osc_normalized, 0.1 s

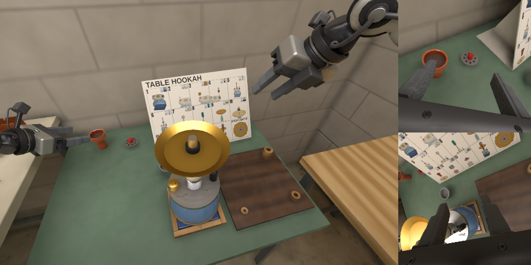R 491 -159 347, 39 39 -84, 14 -92 -36, 46. L 541 396 160, 74 -41 -54, -49 -87 -1, 80. Base. Head 0 43. Camera 123 0 560, 73 0 -68, 0 -100 0

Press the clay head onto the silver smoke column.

[0.070, -0.122, 0.015, -0.001, -0.122, 0.123, 0.16, 0.098, 0.053, -0.078, -0.011, -0.010, 0.089, -0.45, 0.000, 0.000, 0.000, 0.000, 0.000]
